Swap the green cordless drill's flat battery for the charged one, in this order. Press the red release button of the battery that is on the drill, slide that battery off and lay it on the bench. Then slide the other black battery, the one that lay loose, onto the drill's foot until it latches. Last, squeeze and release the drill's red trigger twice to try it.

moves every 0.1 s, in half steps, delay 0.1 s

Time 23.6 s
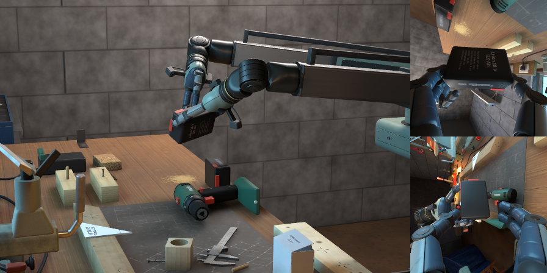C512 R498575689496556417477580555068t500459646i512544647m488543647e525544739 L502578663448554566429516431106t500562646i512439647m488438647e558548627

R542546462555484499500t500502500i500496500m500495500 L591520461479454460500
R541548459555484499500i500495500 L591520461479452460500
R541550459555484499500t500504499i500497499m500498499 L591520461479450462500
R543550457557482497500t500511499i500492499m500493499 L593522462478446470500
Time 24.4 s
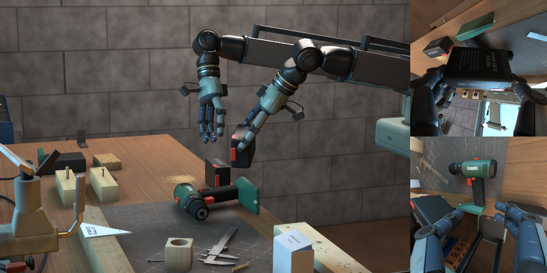C512 R512594676510594467464534587059t500462645i512537647m488537647e530540702 L533588648446583515490512401106t500562646i512438647m488438647e590542642

R532592451527492499500 L591526464478438495500
R523586459 L579536469481446498500
R513556474 L557556477486460499500
L534558487491476498500
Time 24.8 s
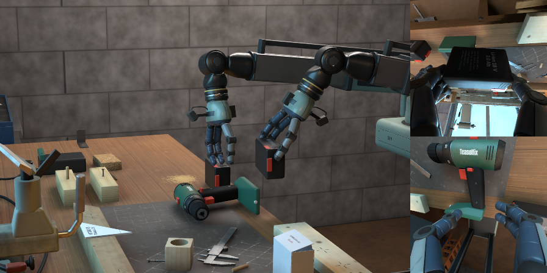C512 R516607670511597479462524589060t500461645i512538647m488538647e533549691 L545593642446584491520502402106t500562646i512438647m488438647e601545649

L517540495
hold
hold
hold
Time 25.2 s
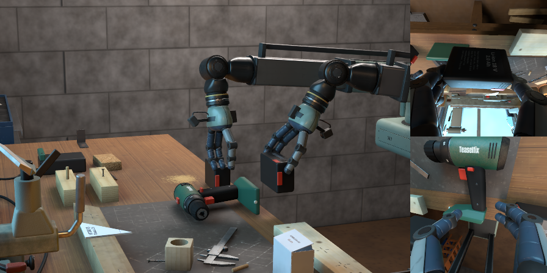C512 R516609669511597479462524589060t500461645i512538647m488538647e533551690 L548600641448584485527499404106t500562646i512438647m488438647e605552652

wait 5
R505530494 L501514506
R507560488 L498532512501498498500
R508574484501498498500 L497546513503498497500
R507568485t500506500i500494500m500494500 L495548509502500494500
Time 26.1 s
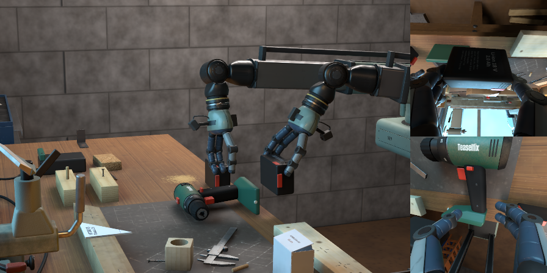C512 R517613668511597479462524589060t500461645i512538647m488538647e534555689 L548602642448584485527499404106t500562646i512438647m488438647e604554652

R507556488t500512500i500488500m500488500 L495546506502500494500
R508548491t500512500i500488500m500488500 L496542505
R505530494t500511500i500489499m500488500 L497532503
Rt500504499i500497499m500498499 L499524502501500498500
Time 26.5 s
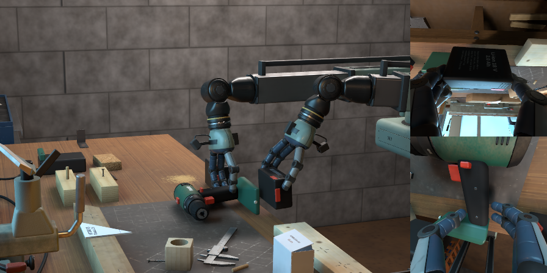C512 R518624666512597480461524589042t500470645i512529647m488529647e534564687 L547611643451586485528500404106t500562646i512438647m488438647e602559653

Rt500514495i500490496m500492497 L499518502
Rt500524490i500483494m500485494 L500516500
Rt500526490i500481494m500483495 L500514500
Rt500528489i500478494m500480494 L500512500
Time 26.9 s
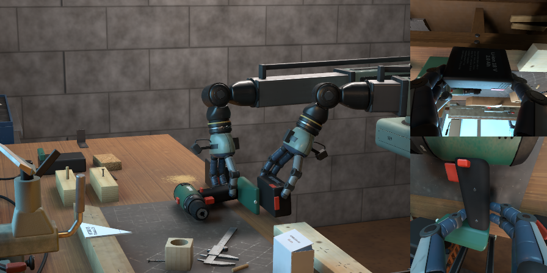C512 R518626666512597480461523589036t500473645i512526646m488526645e535566687 L547615643452586486528500404106t500562646i512438647m488438647e601563653

L500508500
hold
hold
hold
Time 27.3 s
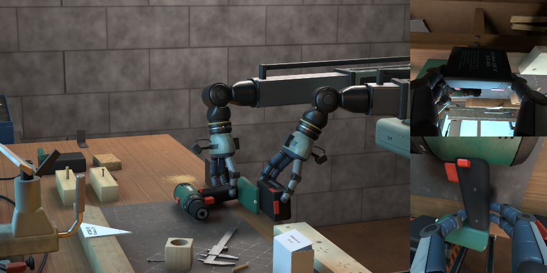C512 R518626666511597480461523589036t500473645i512526646m488525645e535566687 L546618643452586486528500404106t500562646i512438647m488438647e601564653

hold
hold
R500496500
R500492500
R500490500
R500486500
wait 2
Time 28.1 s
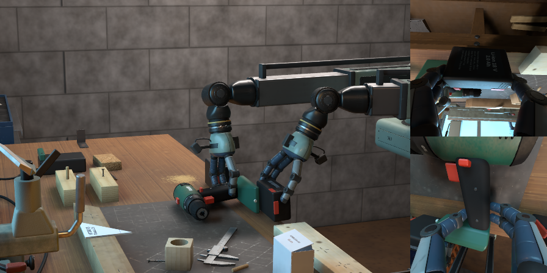C512 R518625666512597480461523589036t500474645i512526646m488526646e535565687 L546618643452586486528500404106t500562646i512438647m488438647e601564653

hold
hold
L497498513499500502500
L494500526
L491500536
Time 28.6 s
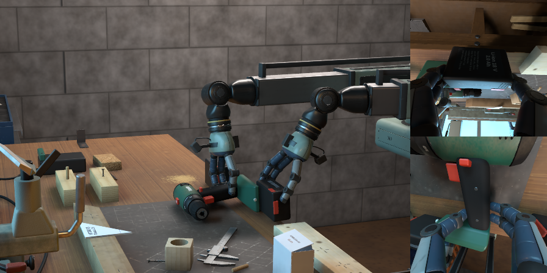C512 R518624666512597480461523589036t500474645i512526646m488526646e535565687 L546618644452586486528500404106t500562646i512438647m488438647e601564653

L491498539500500503500
L491498536
L492496535
L491496534
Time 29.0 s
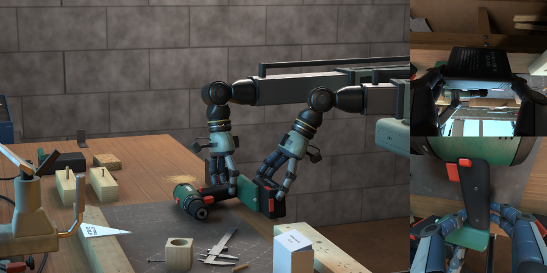C512 R518624666512597480461523589036t500474645i512526646m488526646e535565687 L544618651451586486528500404106t500562646i512438647m488438647e599565659

L492496535
L493496531
L495496525
L496496520
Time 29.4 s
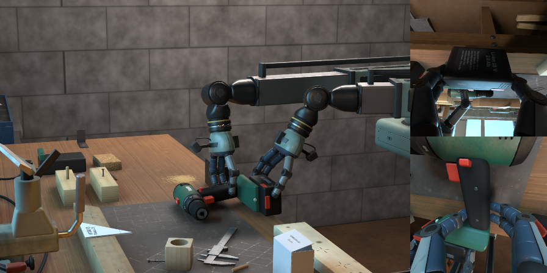C512 R518624666512597480461523589036t500474645i512526646m488526646e535565687 L542618656451586486528500404106t500562646i512438647m488438647e598565662

L496496520
L496496520
L498496519
Ri500477492m500479494 L497496516
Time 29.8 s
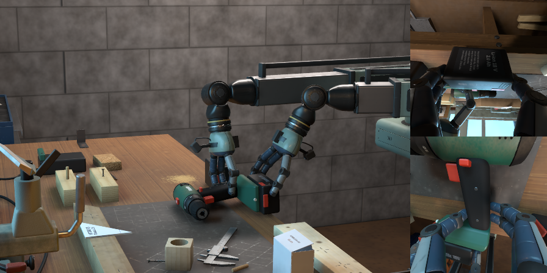C512 R518624666512597480461523589036t500474645i512527647m488526646e535565687 L542618659451586485528500404106t500562646i512439647m488439647e597565665

L500496510
L503496500
L504496488
L508496481
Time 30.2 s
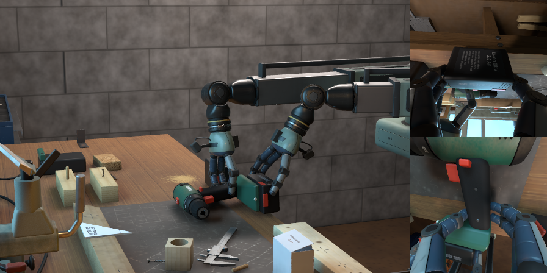C512 R518625666512597481461523589036t500475645i512527647m488527646e535565687 L541618660451586485529499404106t500563646i512440647m488440647e596565666

L509496476
hold
hold
hold
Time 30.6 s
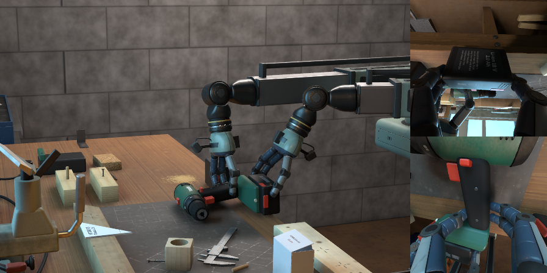C512 R518624665512597480461523589036t500473645i512526646m488526646e535565686 L542619657450586487527500404106t500561646i512438647m488438647e597565663

L505494494
R499494504499500502500
hold
hold
L504496498
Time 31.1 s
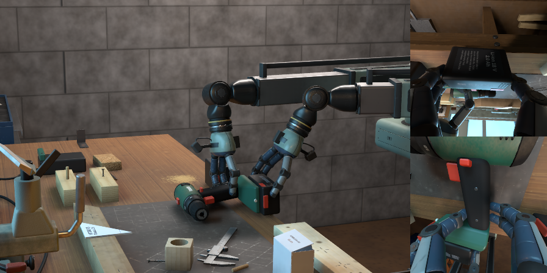C512 R519624665511597480461523589036t500473645i512526646m488525646e535565686 L542619657450586487527500404106t500561646i512438647m488438647e597565663

R499496504t500521492i500483495m500485496 L503498503t500478501i500522502m500522502
Rt500507498i500494499m500495499 L502498507t500493501i500507501m500507501
R499496504t500499500i500501500m500501500 L501498508t500501500i500499500m500499500
Rt500497500i500503500m500503500 L501498506t500503500i500497500m500497500
Rt500496500i500505500m500505500 Lt500504500i500495500m500495500
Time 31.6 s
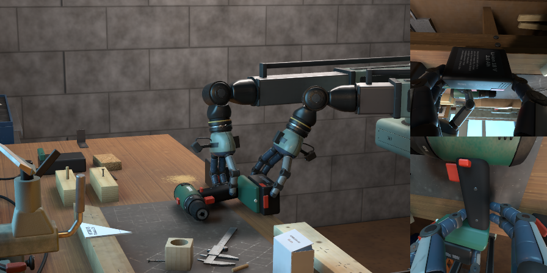C512 R518625666511597480461522589038t500472645i512527647m488527646e535565686 L542619658450586486527500404108t500562646i512437646m488437647e597566664

R500498500t500483500i500517500m500517500 Lt500511500i500493501m500493501
Rt500477500i500521500m500522500 Li500491500m500492500
Rt500482500m500518500 Lt500507500i500494500
Rt500492500m500509500 Li500498500
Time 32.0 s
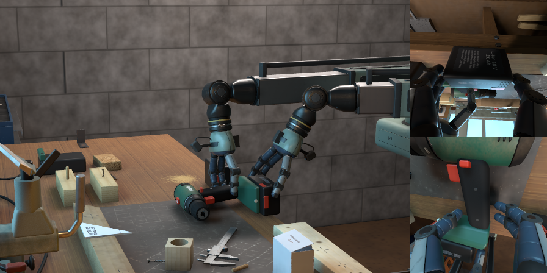C512 R518624666511597480461523589074t500453646i512544647m488544647e535565687 L542619658450586486528500404126t500574646i512427647m488427647e597566665

Lt500501500
L500494500
L500468500
L503440497
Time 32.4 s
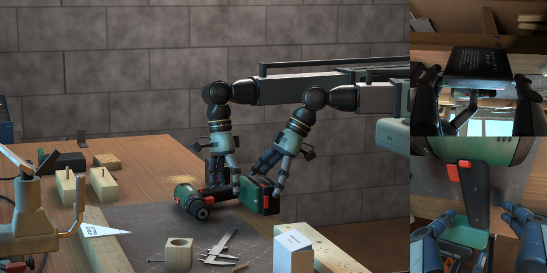C512 R518624666511597480461523589084t500449646i512550647m488550647e535565687 L542618658450586486528500404126t500575646i512426647m488426647e597565665

R496498492 L503424484
R491496485 L503424464
R485496480 L505436434
R484496479500502503500 L508448411
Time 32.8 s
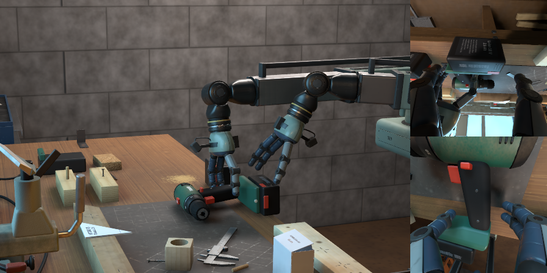C512 R518624665511597480461523589084t500449646i512550647m488550647e534565686 L542608656450586486528500404126t500575646i512426647m488426647e597557663

R484498482500504510500 L509456394
R487498484500508518500 L511458388
R489498488499512530500 L511458385
R490500490498516540500 L511460385
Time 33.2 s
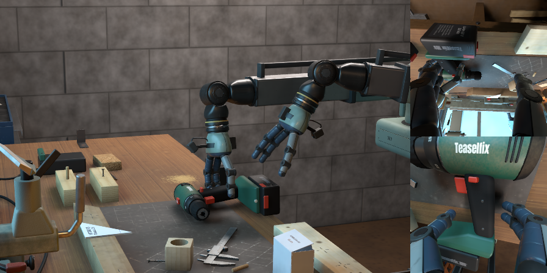C512 R515624661506598480462521590084t500449646i512550647m488550647e534564683 L543600640450586486527500404126t500575646i512426647m488426647e598551650

R491500492498518547500 L511460385
R492500494498520550500 L509462391
R491500495498520550500 L506472423
R491502492498522550500
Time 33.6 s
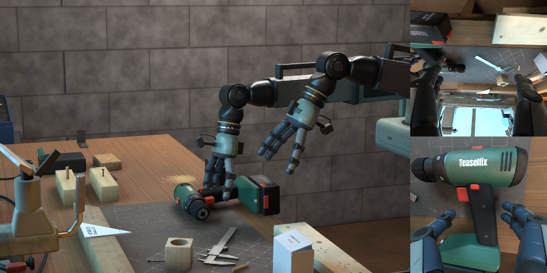C512 R512625660477595480468512594084t500449646i512550647m488550647e551566683 L545593618450586486527500404126t500575646i512426647m488426647e599545631

R491502492498522550500 L502494488
R491504492500520551500
R489502494500520551500
R491502492499518548500
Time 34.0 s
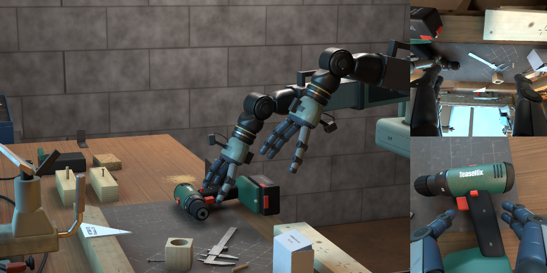C512 R510625659451586483476505597084t500449646i512550647m488550647e562571681 L546592615450586486527500404126t500575646i512426647m488426647e599544630

R492500494498514534500
hold
R498498499
hold
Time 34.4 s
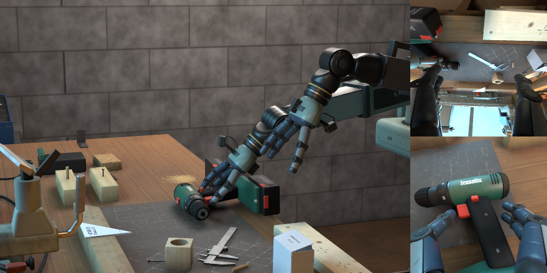C512 R508625658432573488484502599084t500449646i512550647m488550647e570578678 L546592615450586486528500404126t500575646i512426647m488426647e599544630

hold
hold
hold
L500500500
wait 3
Rt500507500i500494500m500495500
Rt500513500i500488500m500489500
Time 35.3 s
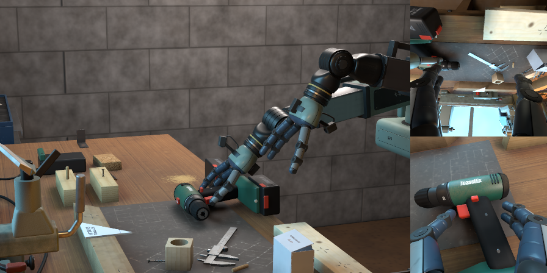C512 R508625658432572488484502599082t500450646i512549647m488549647e570578678 L546592615450586486528500404126t500575646i512426647m488426647e599544630

Ri500488500m500488500
Rt500496500i500488500m500488500
Rt500497500i500499500m500499500
Rt500510499i500494499m500493499
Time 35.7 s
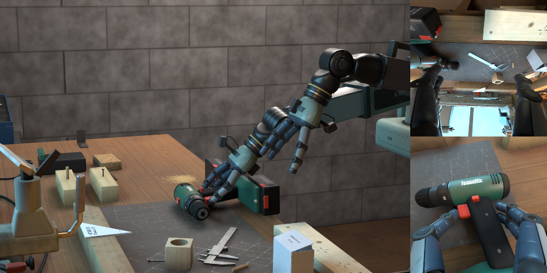C512 R508625658432572488484502599067t500454646i512536647m488539647e570578678 L546592615450586486528500404126t500575646i512426647m488426647e599544630

Rt500524496i500487497m500485497
Rt500529494i500481496m500479496
Rm500478496
Rt500527492i500476494m500470492
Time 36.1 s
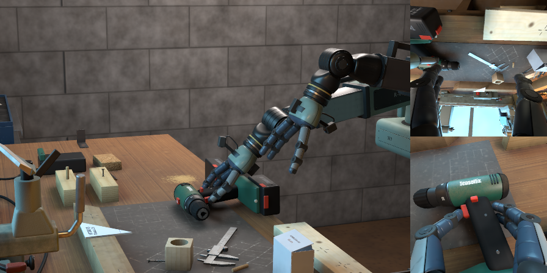C512 R508625658432572488484502599052t500464645i512531645m488536646e570578678 L545592615450586486528500404126t500575646i512426647m488426647e599544630

Rt500520495i500482496m500477495
R503496500500500500500t500507499i500494499m500493499
Rt500499500i500502500m500502500
Rt500497500i500504500m500504500
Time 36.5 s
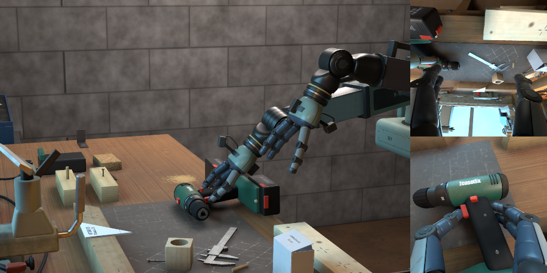C512 R508625658432572488484501599056t500462645i512532646m488536646e570578678 L545592615450586486528500404126t500575646i512426647m488426647e599544630

R501498498t500497500i500505500m500505500
Rt500496500i500511500m500507500
Rt500497500i500512500m500507500
Rt500497500i500507500m500503500
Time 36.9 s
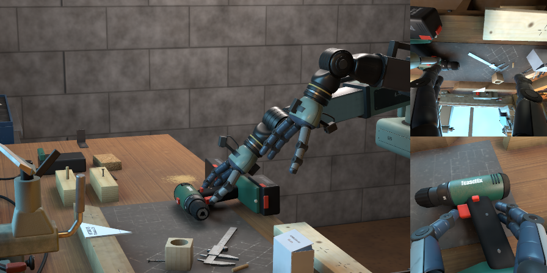C512 R508625658432572488484501599071t500455645i512542646m488544647e570578678 L546592615450586486528500404126t500575646i512426647m488426647e599544630

hold
Rm500498500
Rt500506500i500494500m500494500
Rt500512500i500488501m500488500
Rt500504500i500493501m500493500
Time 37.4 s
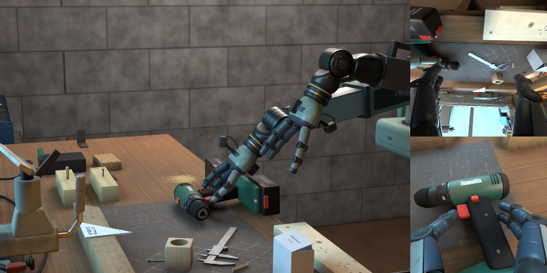C512 R508625658432572488484501599070t500455645i512542646m488542647e570578678 L546592615450586486528500404126t500575646i512426647m488426647e599544630

Rt500506500i500497500m500497500
Rt500517497i500492498m500489498
Rt500529494i500484497m500481497
Rt500528493i500483497m500479496
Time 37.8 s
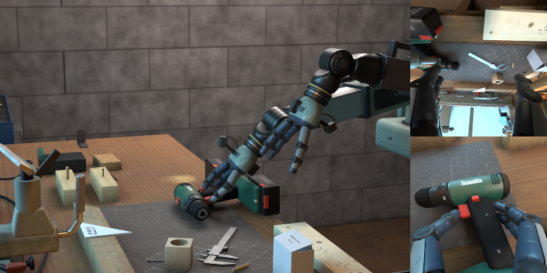C512 R508625658432572488484501599054t500464645i512533646m488537646e570578678 L545592615450586486528500404126t500575646i512426647m488426647e599544630

Rt500529492i500478495m500472494 L500498500
Rt500522495i500483497m500478496
Rt500507499i500495499m500493499
Rt500499500i500502500m500502500
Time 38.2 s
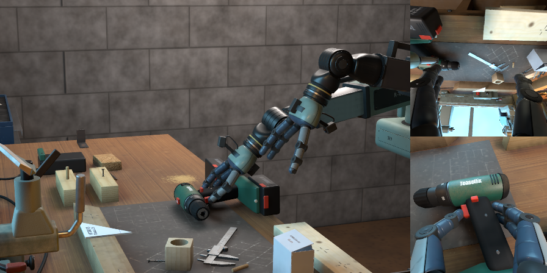C512 R508625658432572488484501599052t500465645i512531646m488536646e570578678 L545592615450586486528500404126t500575646i512426647m488426647e599544630

Rt500497500i500504500m500504500
Rt500497500i500505500m500505500
R500498503t500491500i500514500m500511500
Rt500491500i500515500m500512500
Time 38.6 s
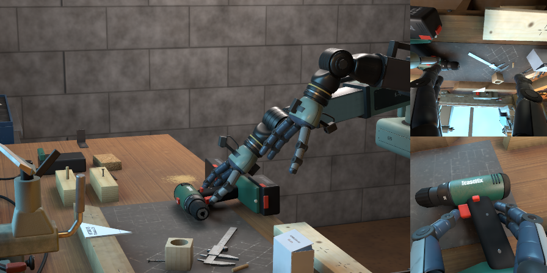C512 R508625658432572488484501599068t500456645i512539646m488543647e571578678 L545592615450586486528500404126t500575646i512426647m488426647e599544630

Rt500492500i500509500m500505500
Rt500498500i500502500m500499500
Rt500501500
Rt500502500
hold
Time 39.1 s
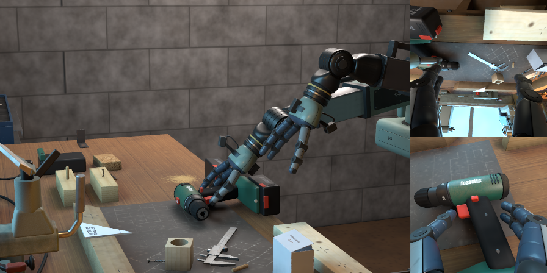C512 R508625658432572488484501599079t500451645i512547646m488547647e570578678 L545592615450586486528500404126t500575646i512426647m488426647e599544630

hold
R504470501t500490500i500511500m500511500
R509442502
R512418504i500509500
R510412510
R500412523
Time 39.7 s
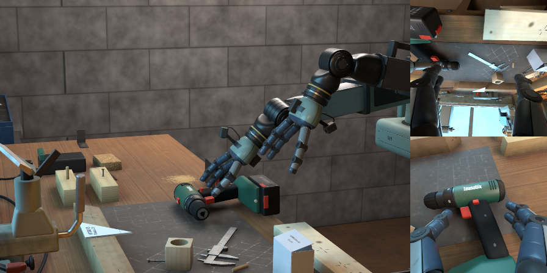C512 R509618658432572488484501599098t500442645i512557647m488557647e572572679 L545592615450586486528500404126t500575646i512426647m488426647e599544630

R490410538
R478410552
R474410561
R470410566
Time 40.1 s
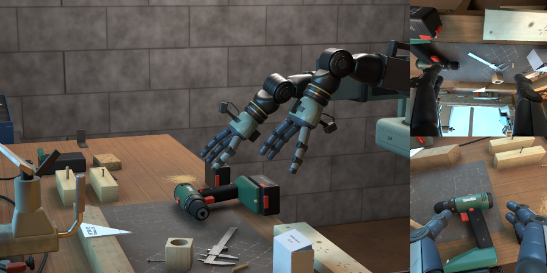C512 R508603664432572488484502599100t500441645i512558647m488558647e571559683 L545592615450586486528500404126t500575646i512426647m488426647e599544630

R470414563
R479438545
R490466522
hold
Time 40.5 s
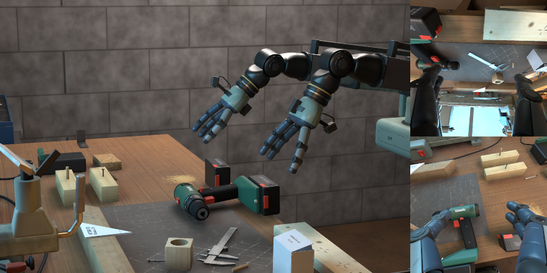C512 R503589674432573488484502599100t500441645i512558647m488558647e567548691 L545592615450586486528500404126t500575646i512426647m488426647e599544630

hold
hold
hold
hold
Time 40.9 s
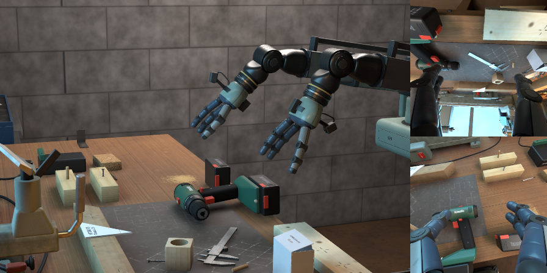C512 R503588675432573488484501599100t500441645i512558647m488558647e567547692 L545592615450586486528500404126t500575646i512426647m488426647e599544630

hold
hold
hold
hold
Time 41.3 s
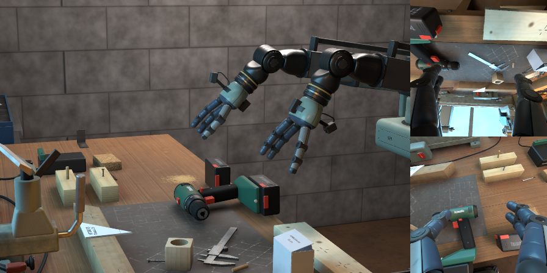C512 R503588675432572488484501599100t500441645i512558647m488558647e567547692 L545592615450586486528500404126t500575646i512426647m488426647e599544630

hold
hold
hold
hold
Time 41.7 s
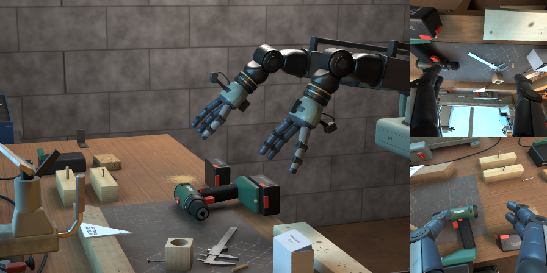C512 R503588675432572488484501599100t500441645i512558647m488558647e567547692 L545592615450586486528500404126t500575646i512426647m488426647e599544630

done
